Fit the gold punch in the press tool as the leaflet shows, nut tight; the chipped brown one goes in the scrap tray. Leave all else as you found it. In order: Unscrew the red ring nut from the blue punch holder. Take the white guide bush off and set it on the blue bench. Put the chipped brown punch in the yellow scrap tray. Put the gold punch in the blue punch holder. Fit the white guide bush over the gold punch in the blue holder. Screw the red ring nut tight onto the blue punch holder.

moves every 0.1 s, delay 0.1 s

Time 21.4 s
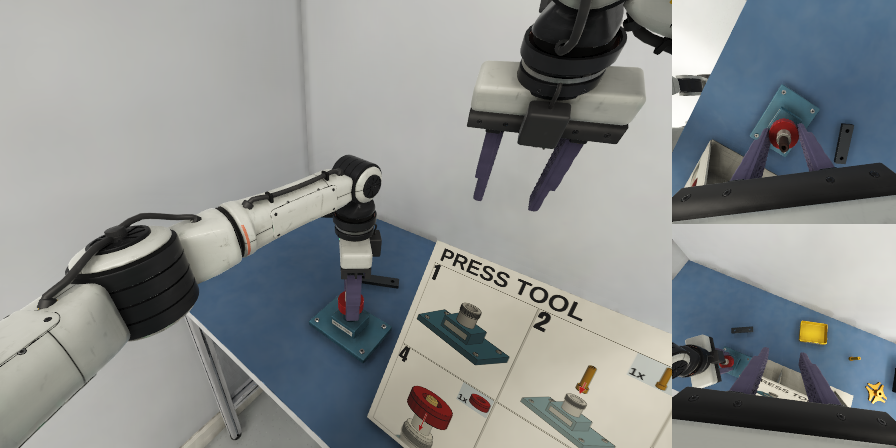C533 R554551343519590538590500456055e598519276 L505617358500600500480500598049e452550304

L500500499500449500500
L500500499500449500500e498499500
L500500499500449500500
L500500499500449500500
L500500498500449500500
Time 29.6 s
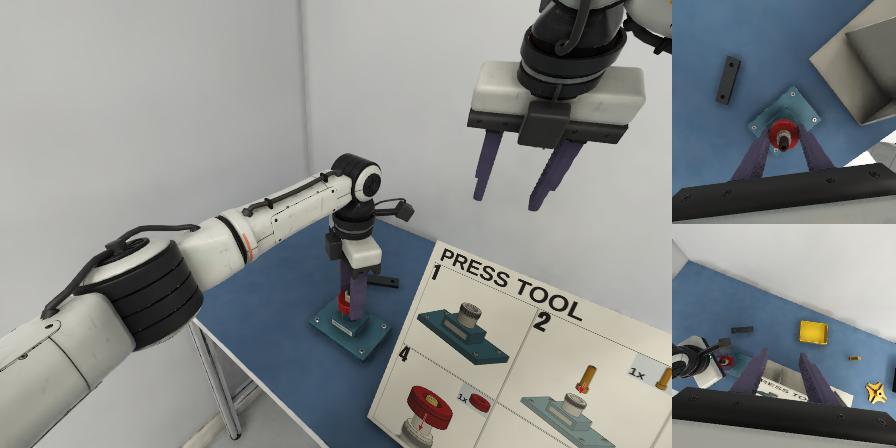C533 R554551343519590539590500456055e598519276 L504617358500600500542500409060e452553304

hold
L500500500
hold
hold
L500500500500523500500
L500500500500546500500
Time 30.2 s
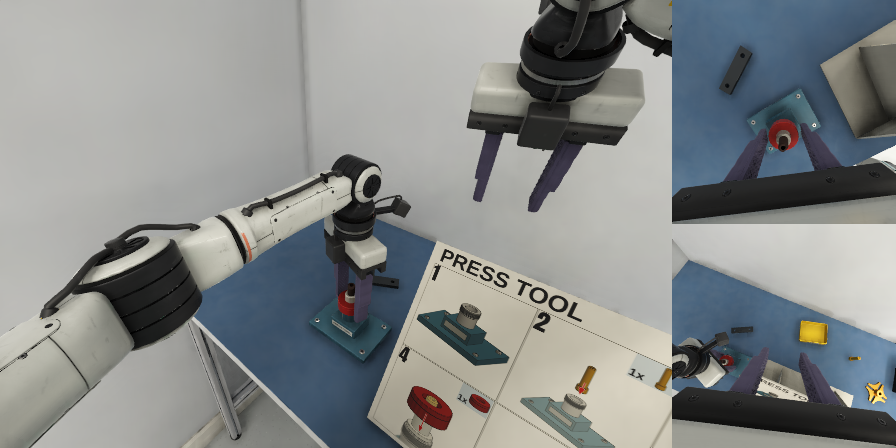C533 R554551343519590538590500456055e598519276 L505617357500600500541500409060e451553304

L500500500500553500500
L500500500500554500500
L500500501500554500500
L500500501500554500500e501495501
L500500500500554500500
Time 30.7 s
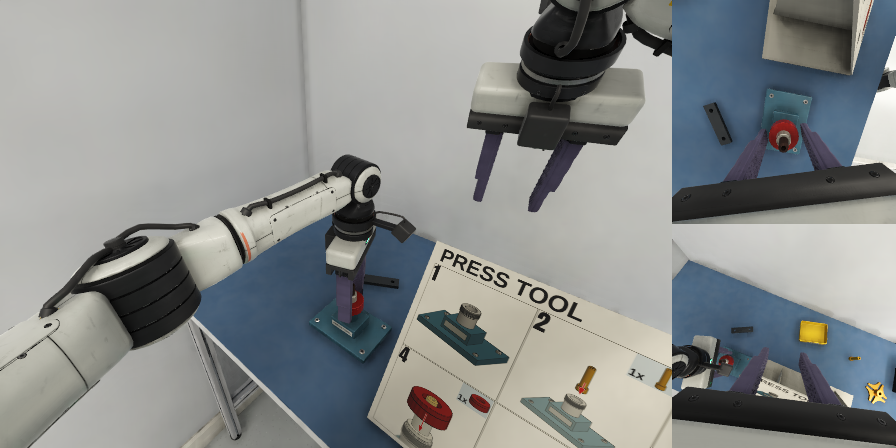C533 R554551343519590538590500456055e598519276 L505617358500600500444500417060e451552304

L499500500500553501500
L500500499500553500500
L500500500500554500500
L500500500500554500500
L500500500500554500500e500495501
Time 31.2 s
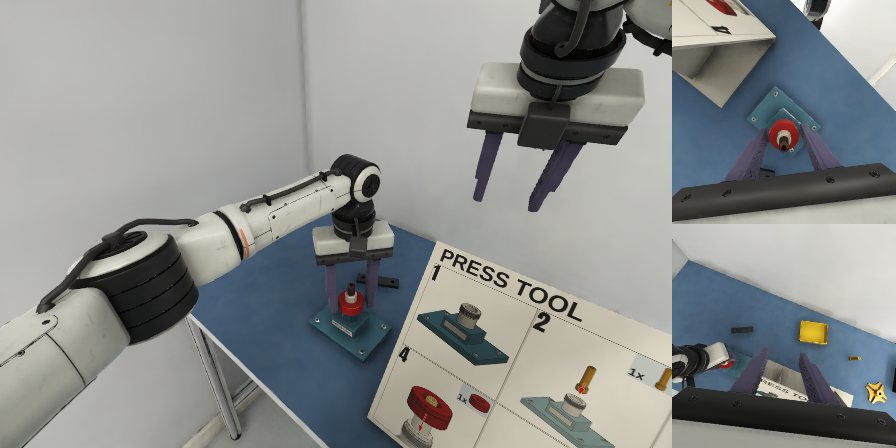C533 R554551343519590538590500456055e598519276 L504617358500600500400500505060e451551304

L500500500500554500500
L500500500500554501500
L500500499500554501500
L500500500500553500500
L500500501500553500500
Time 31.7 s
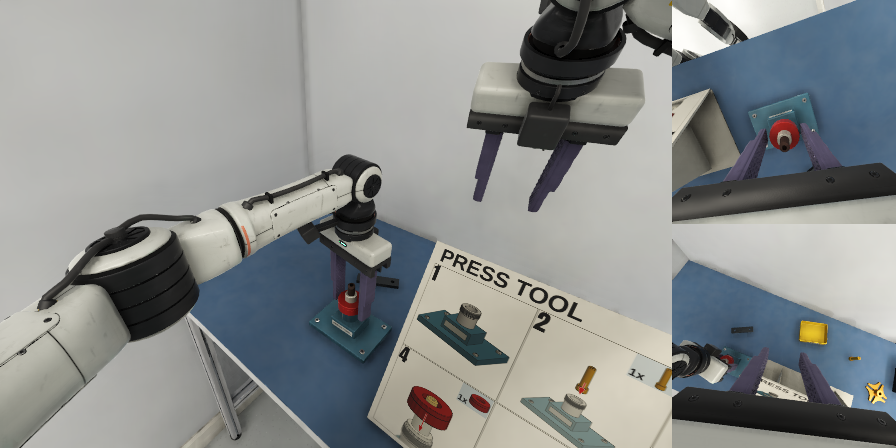C533 R554551343519590538590500456055e598519276 L505617357500600500453500588060e451550304

L500500500500554500500e500496501
L500500500500554500500
L500500500500554500500
L500500500500554500500
L500500500500554500500
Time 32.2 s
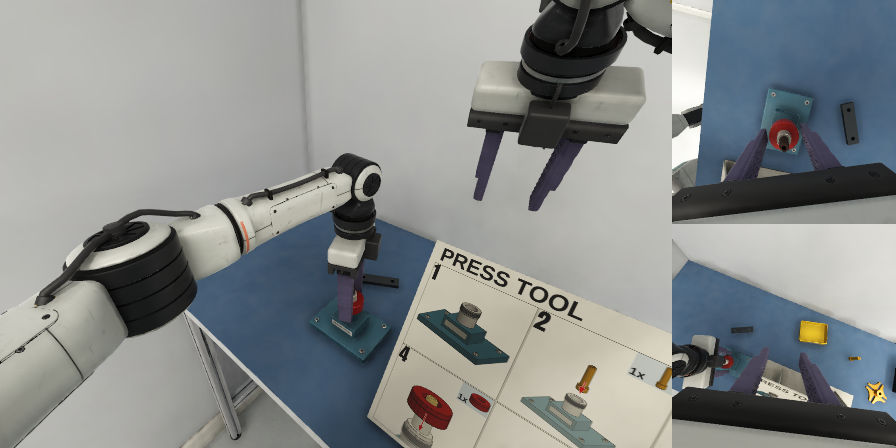C533 R554551343519590538590500456055e598519276 L505617357500600500552500586060e451549305

L500500500500554500500
L500500500500553500500e498496500
L500500500500553500500
L500499501500554500460
L500500500500554499460
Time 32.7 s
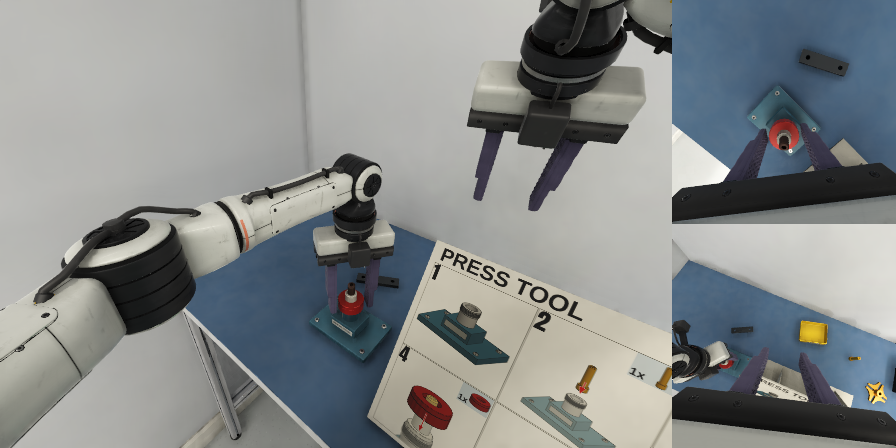C533 R554551343519590539590500456055e598519276 L505617357500600500600500500060e451548305

L500500500500550499460
L500500501500531500500
L500500500500507500460
L500500500500479500490
L500500500500456500490e501498501
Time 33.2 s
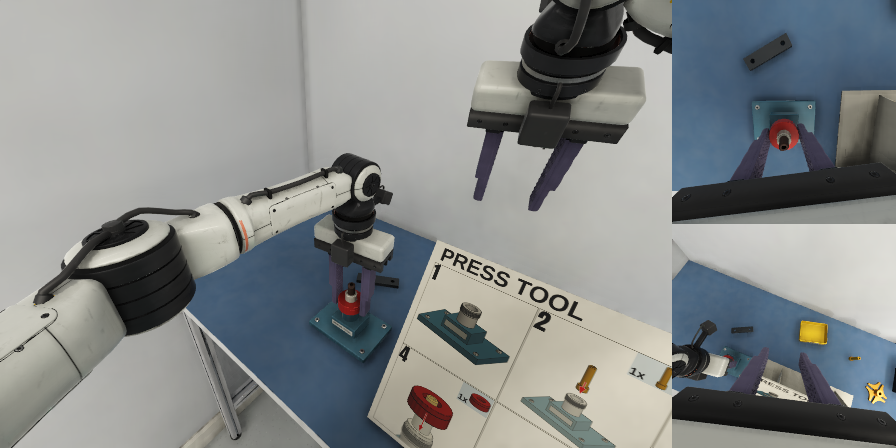C533 R554551343519590538590500456055e598519276 L504617357500600500587500450049e451549305

L500500500500447500490
L500500500500446500500
L500500500500446500500
L500500500500446500500
L500500500500447500500e502499501
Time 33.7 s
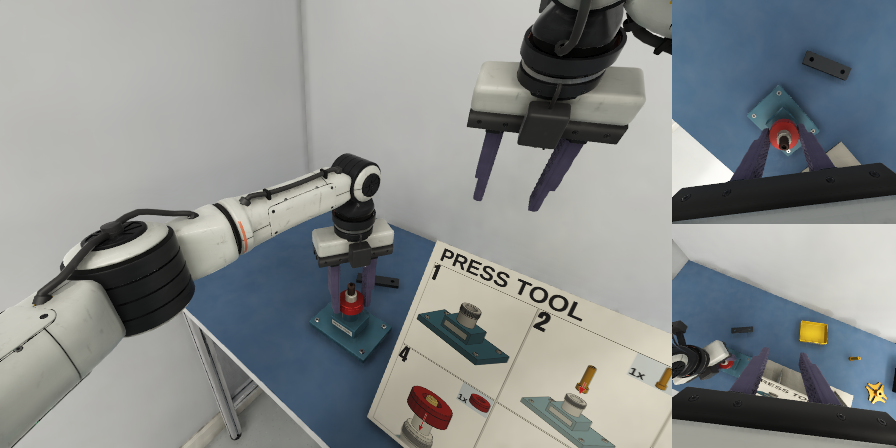C533 R554551343519590538590500456055e598519276 L505617357500600500589500546049e451549305

L500500500500447500500
L500500500500446500500
L500500500500446500500
L500500500500446500500e500498500
L500500500500446500500
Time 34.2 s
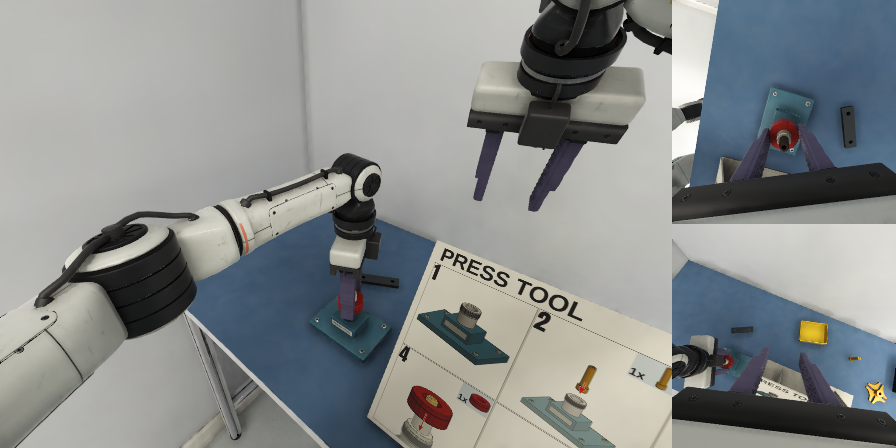C533 R554551343519590538590500456055e598519276 L505617357500600500507500600049e451549305

L500500500500446500500
L500500500500446500500
L500500500500446500500
L500500500500446500500
L500500500500447500500e500499500
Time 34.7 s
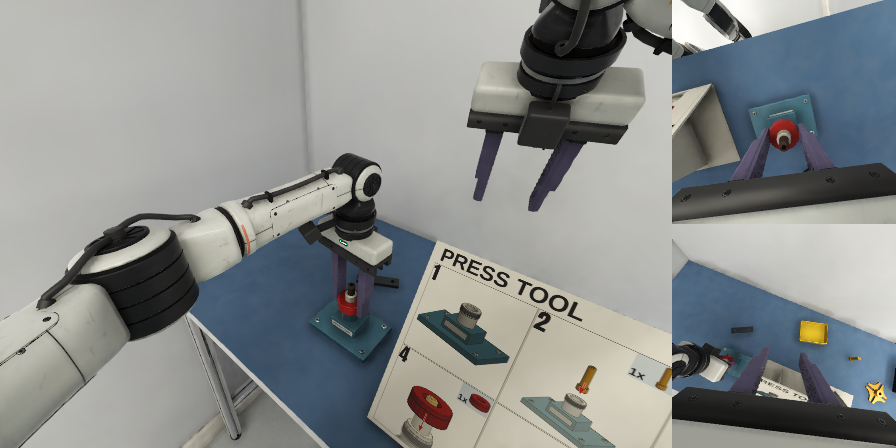C533 R554551343519590538590500456055e598519276 L505617358500600500418500557049e452551304

L500500500500447500500
L500500500500446500500
L500500500500446500500
L500500500500446500500
L500500500500446500500e500500500
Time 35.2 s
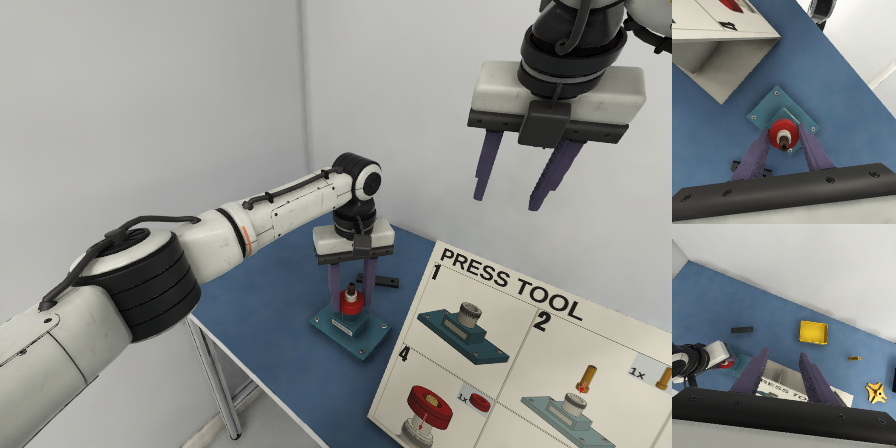C533 R554551343519590538590500456055e598519276 L505616358500600500408500460049e452551304

L500500500500446500500
L500500500500447500500
L501500500500447500500
L501500500500446500514
L501500500500446500511e499500499
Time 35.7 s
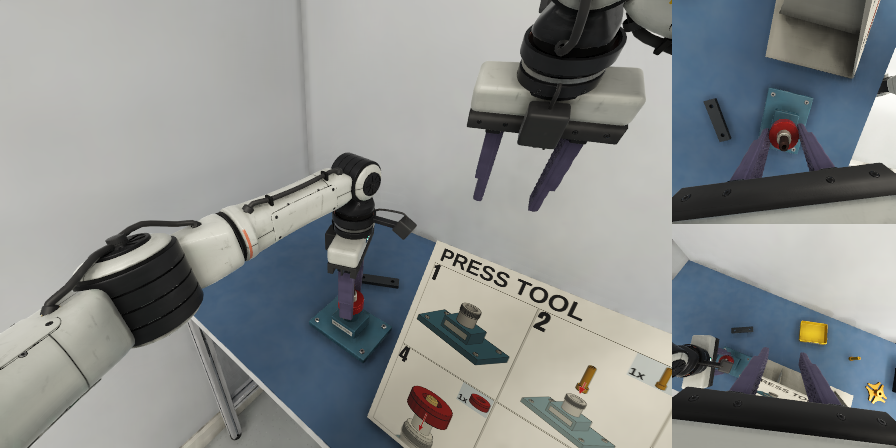C533 R554551343519590539590500456055e598519276 L504616358500600500487500401049e452552304

L500500500500450500500
L500500500500469500500
L500500500500489500500
hold
hold
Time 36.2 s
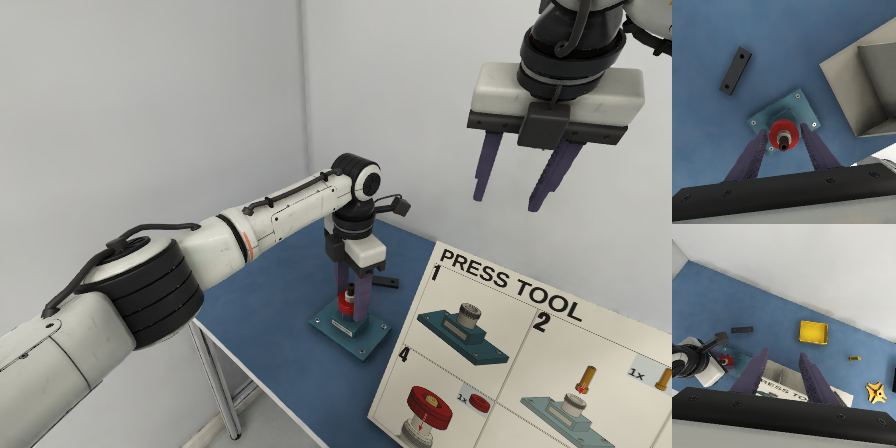C533 R554551343519590538590500456055e598519276 L504617358500600500545500411060e452553304

hold
hold
L500500500500523500500
L500500500500546500500
L500500500500553500500
L500500500500553500500e499495501
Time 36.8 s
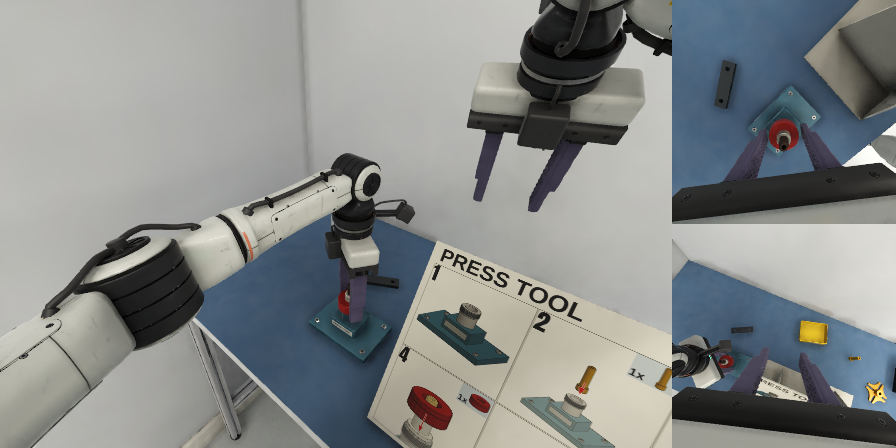C533 R554551343519590538590500456055e598519276 L504617357500600500502500400060e452553304

L500500500500554500500
L500500500500554500500
L500500500500553500500
L500500500500553500500
L500500500500554500500
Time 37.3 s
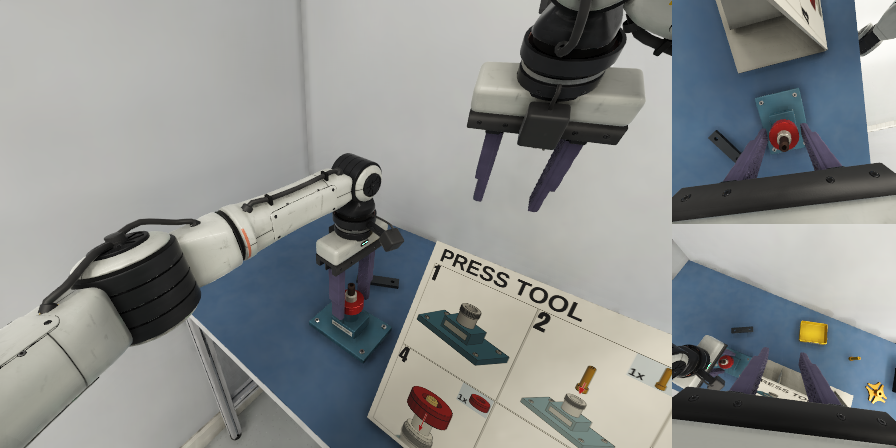C533 R554551343519590538590500456055e598519276 L505617358500600500415500447060e451551304

L500500500500554500500e500497501
L500500500500553500500
L499500500500553500500
L500500500500554500500
L500500500500554500500e501496501
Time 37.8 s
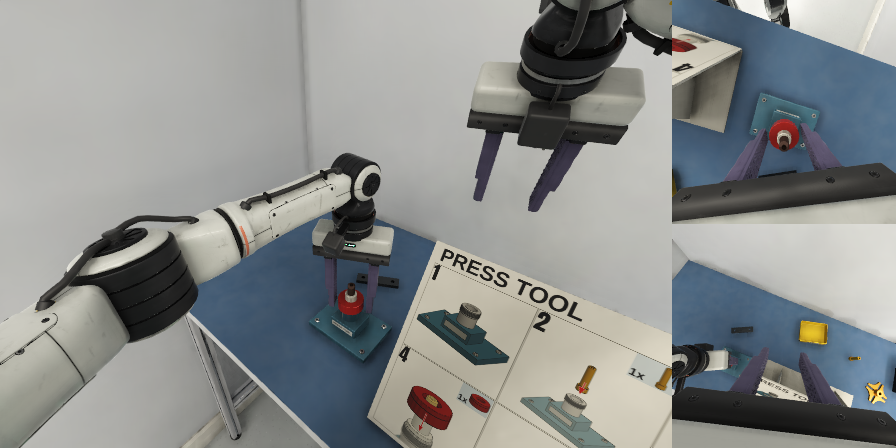C533 R554551343519590538590500456055e598519276 L504617357500600500411500545060e451551304

L500500500500554500500
L500499500500553500500
L500500500500553500500
L500500500501554500500
L500500500501554500500e499497501
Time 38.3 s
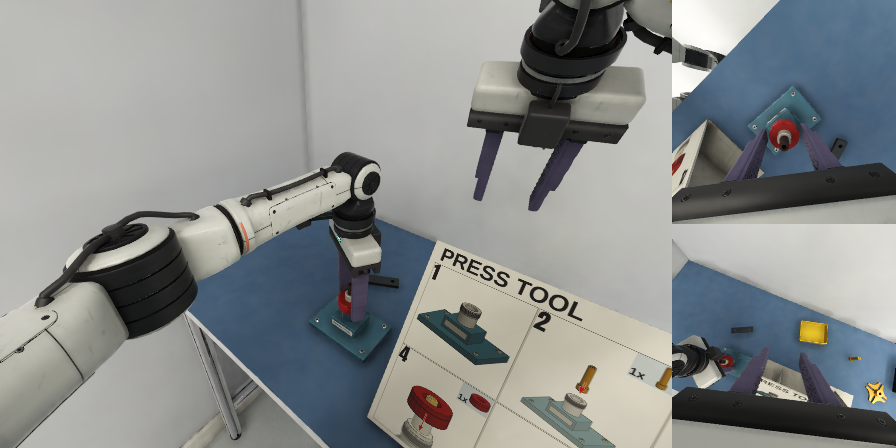C533 R554551343519590538590500456055e598519276 L505616357500600500482500598060e451549304

L500500500500553500500
L500500500500553500500
L500501500500554500500
L500500500500554500500
L500500500500554500500
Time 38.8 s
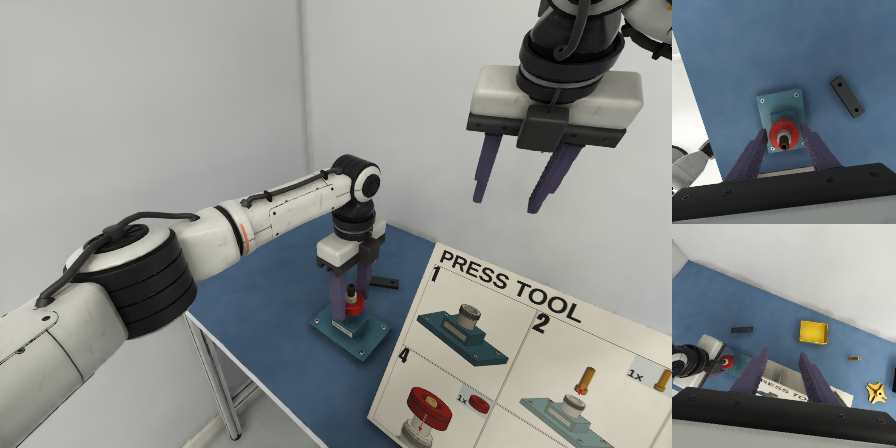C533 R554552343519590538590500456055e598519276 L505617357500600500581500558060e451550304

L500500500501554500500e498496502
L500500500501553500460
L500499501500553500460
L500500500500550500460
L500501500500531500500
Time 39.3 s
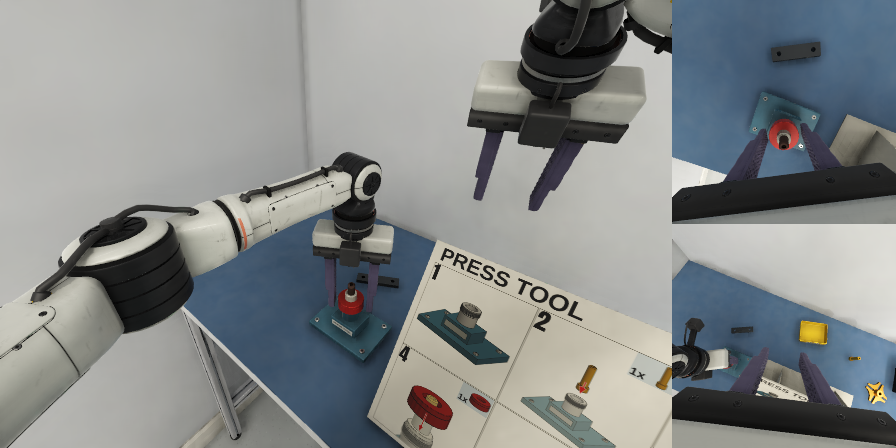C533 R554551343519590539590500456055e598519276 L505616357500600500592500461060e451548305

L500500500500507500460
L501500500500478500490
L501500500500456499490
L501500500500448499490e500499501
L500500500500446500500
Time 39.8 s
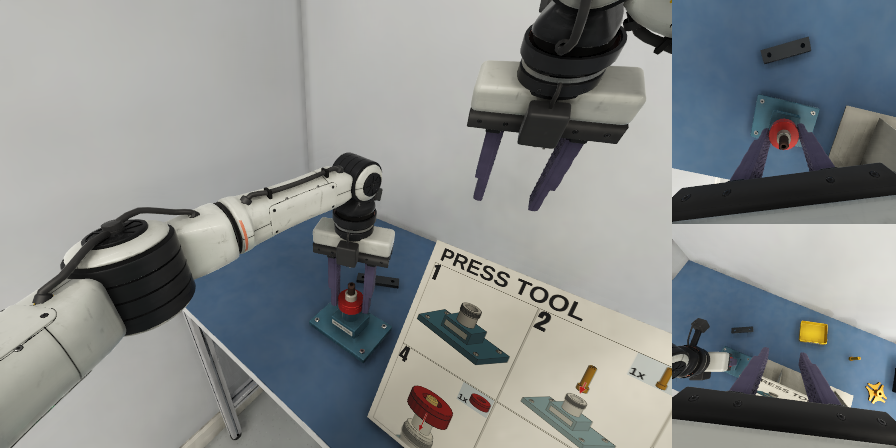C533 R554551343519590539590500456055e598519276 L505616357500600500599500486049e451548305

L500500500500446500500
L500500500500446500500
L500500500500446500500e500498500
L500500500500446500500
L500500500500447500500
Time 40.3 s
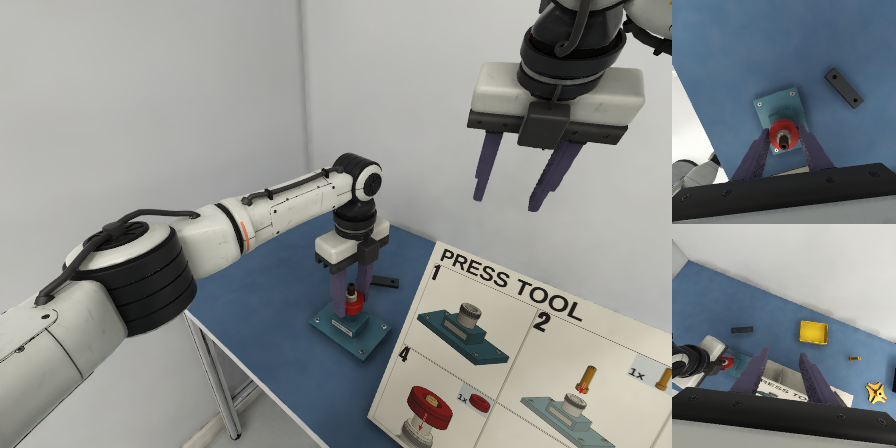C533 R554551343519590538590500456055e598519276 L505616357500600500563500578049e451548305

L500500500500447500500
L500500500500446500500
L500500500500446500500
L500500500500446500500e499498500
L500500499500446500500
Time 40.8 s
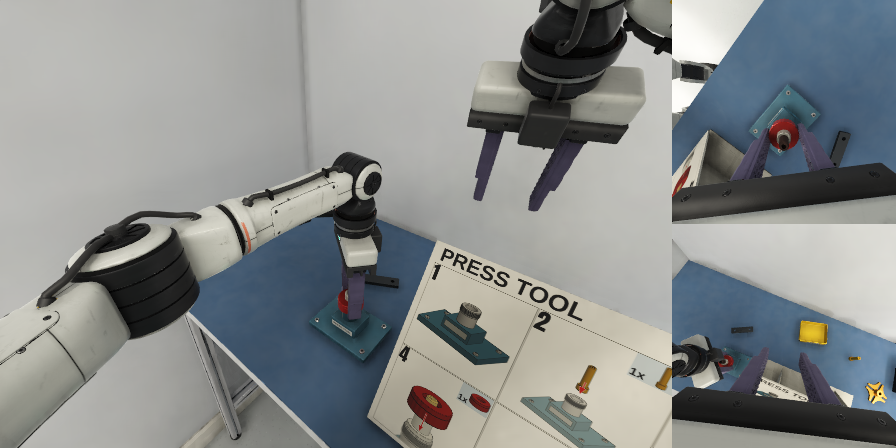C533 R554551343519590538590500456055e598519276 L505616358500600500466500594049e452549304

L500500499500446500500
L500500499500446500500
L500500499500447500500
L500500499500447500500
L500500499500446500500
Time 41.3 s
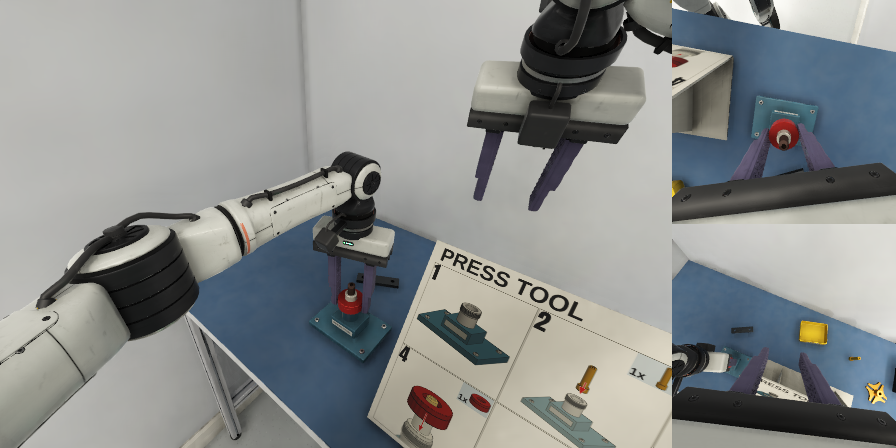C533 R554551343519590538590500456055e598519276 L505616358500600500402500519049e451550304

L500500499500446500500e500499501
L500500499500446500500
L500500499500446500500
L501500499500447500500
L501500499500447500500
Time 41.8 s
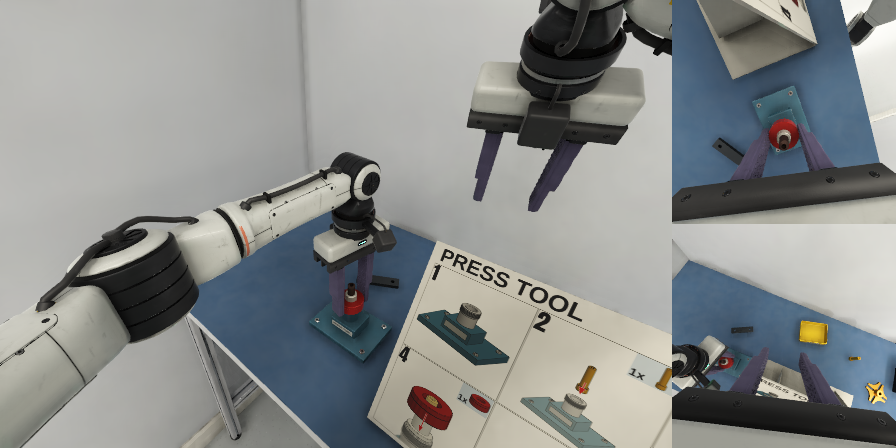C533 R554551343519590538590500456055e598519276 L504616358500600500433500426049e451551304

L501500499500446500500
L501500499500446500514e501498501
L501500499500446500511
L501500500500450500500
L500500500500469500500
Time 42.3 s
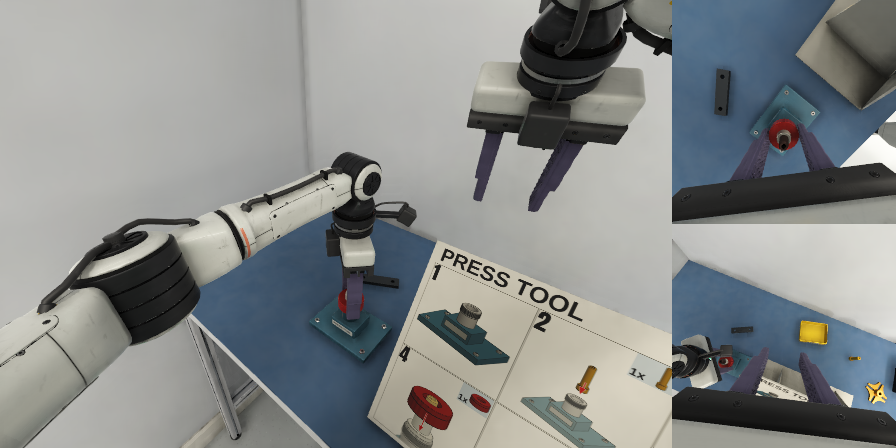C533 R554551343519590538590500456055e598519276 L505616357500600500528500404063e452552304

hold
L499500501500499500500
hold
hold
hold
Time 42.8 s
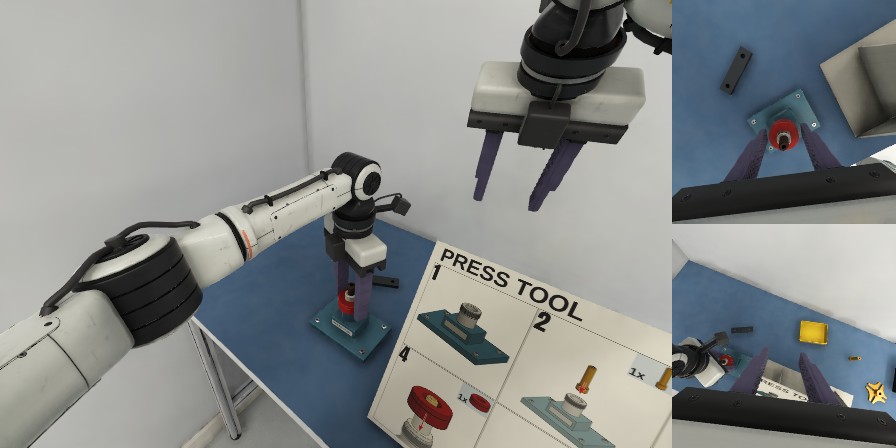C533 R554551343519590538590500456055e598519276 L505616357500600500545500411060e452552304

L500500500500523500500
L500500500500546500500
L500500500500553500500
L500500500500553500500
L500500500500554500500e499495501
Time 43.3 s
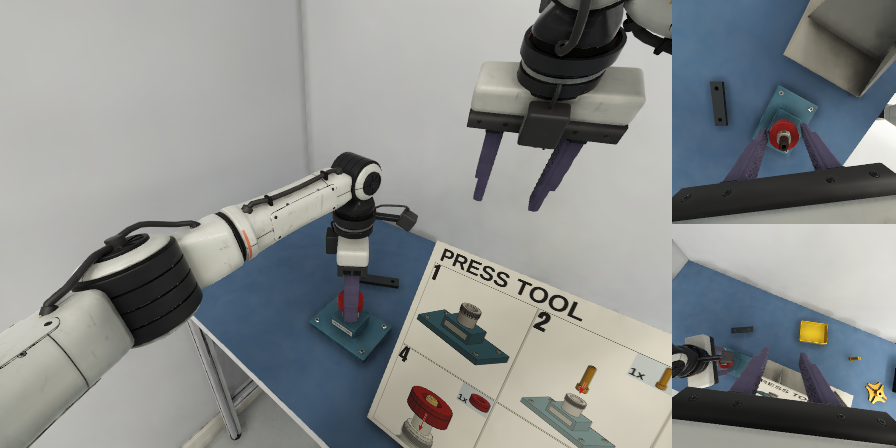C533 R554551343519590539590500456055e598519276 L505616357500600500472500404060e452552304

L500500500500554500500
L500499500500553500500
L500500500500553500500
L500500500500554500500
L499500500500554500500
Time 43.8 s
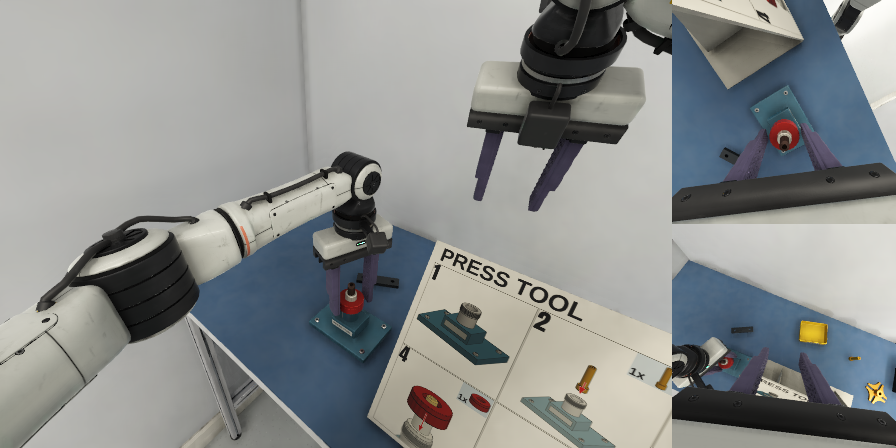C533 R554551343519590538590500456055e598519276 L505616357500600500403500475060e451551304

L500500500500554500500e501496501
L500500500500554501500
L500499500500553500500
L500500499500553500500
L500501500500554500500
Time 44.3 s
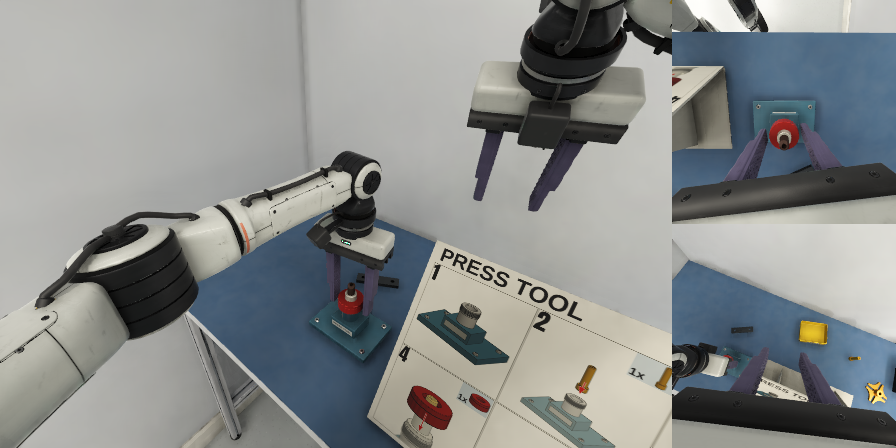C533 R554551343519590539590500456055e598519276 L505616357500600500428500570060e451550305

L500501500500554500500e501495501
L500500500500554500500
L500499500500554500500
L500500500500553500500
L500500500500553500500
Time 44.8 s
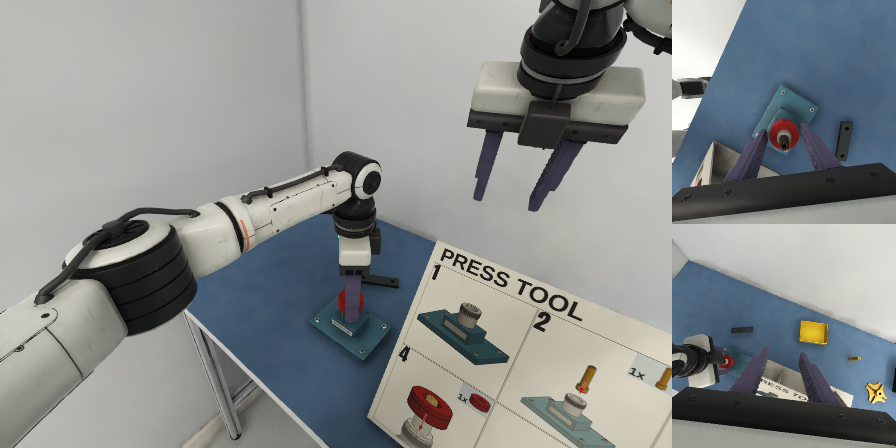C533 R554551343519590538590500456055e598519276 L505616357500600500523500597060e452549305

L500500500500554500500
L500500500501554500500
L500500500501554500500e499497502
L500500500500554500500
L500499501500553500500
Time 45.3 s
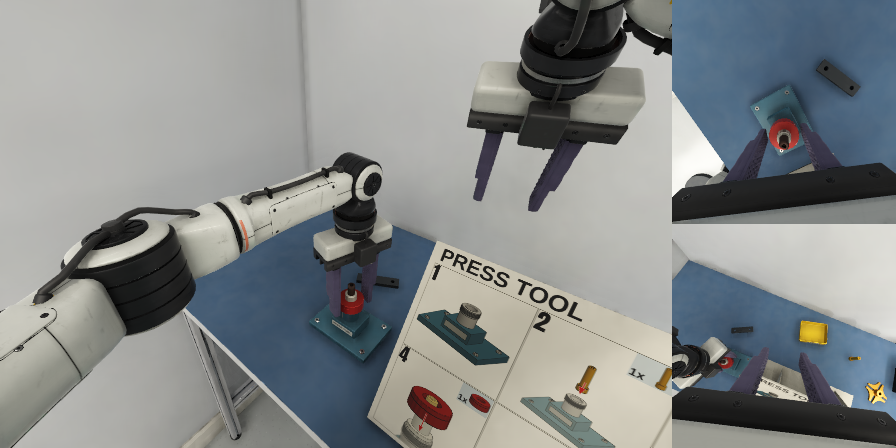C533 R554551343519590539590500456055e598519276 L505616357500600500595500530060e451548305

L500500500500553500460
L500500500500554500460
L500500500500550500460
L500500500500531500500
L501500500499507500460e502496499
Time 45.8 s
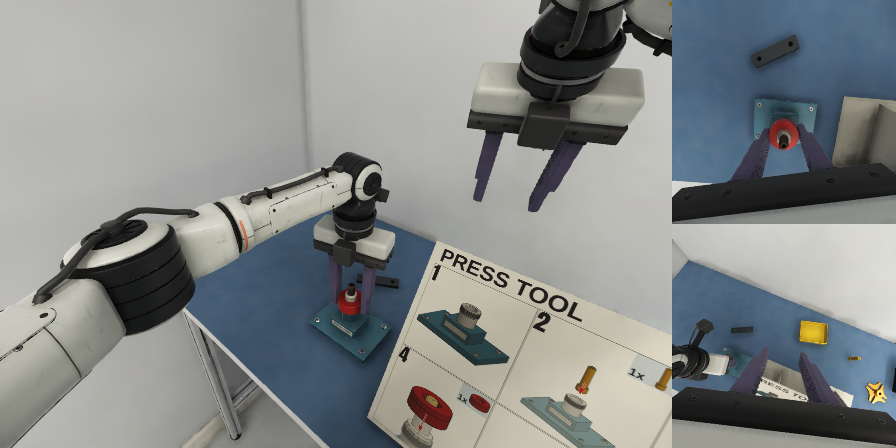C533 R554551343519590538590500456055e598519276 L505616357500600501584501446049e451548305

L501500500499479500490
L501500500500456499490
L501500500500447499490
L501500500500446500500
L501500500500446500500e500500499
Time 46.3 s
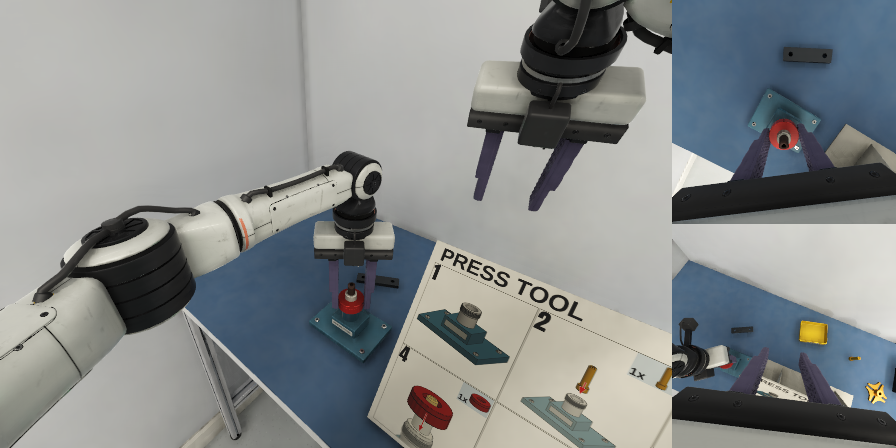C533 R554551343519590539590500456055e598519276 L505616357500600500599500517049e451548305

L501500500500446500500
L500500500500446500500
L500500500500446500500
L500500500500446500500e499499500
L500500500500447500500
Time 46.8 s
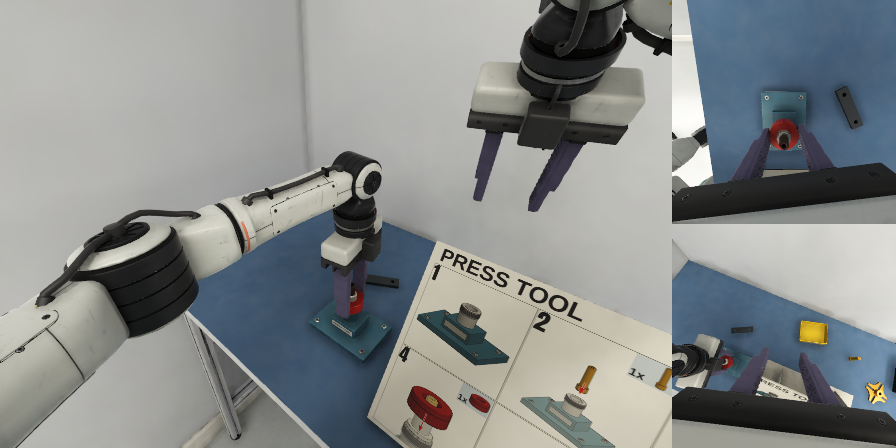C533 R554551343519590538590500456055e598519276 L505616357500600500536500593049e451549305

L500500500500447500500
L500500500500446500500
L500500500500446500500
L500500500500446500500e499499500
L500500500500446500500
